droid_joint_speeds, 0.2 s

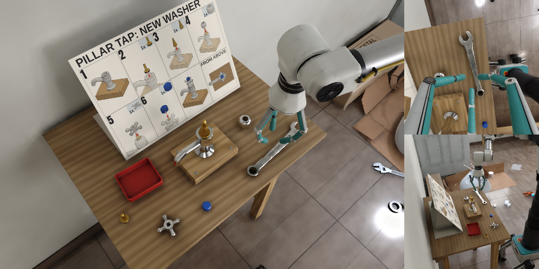R joints 72 62 -95 130 69 -80 -72, 427 -235 921, 0 0 -100, -80 60 0, 35, tips 0 -24 199, 20 12 199, -21 12 199. Torso joints 467. Base. Camera 177 175 1633, 43 -31 -85, -59 -81 0

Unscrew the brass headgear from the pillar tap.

[0.04, -0.16, 0.21, -0.02, 0.16, -0.20, 1.69, 0.80, 0.000, 0.000, 0.000, 0.000, 0.000, 0.000, 0.000, 0.000, 0.000, 0.000, 0.000, 0.000, 0.00]
